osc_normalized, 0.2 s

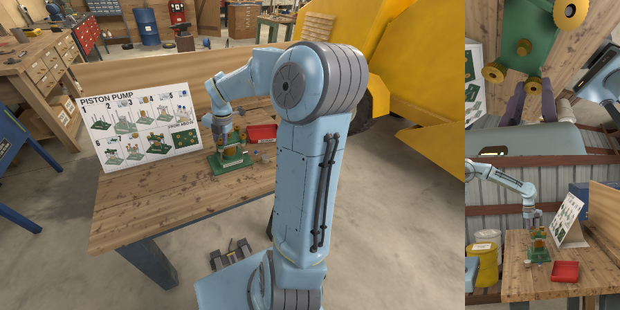R 504 -11 156, 0 0 -100, -82 -57 0, 26. Base. Camera 17 153 573, 67 -28 -69, -38 -92 0

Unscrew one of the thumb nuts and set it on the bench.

[0.024, -0.019, 0.000, -0.001, 0.010, 0.540, 0.50, 0.000, 0.000, 0.000]
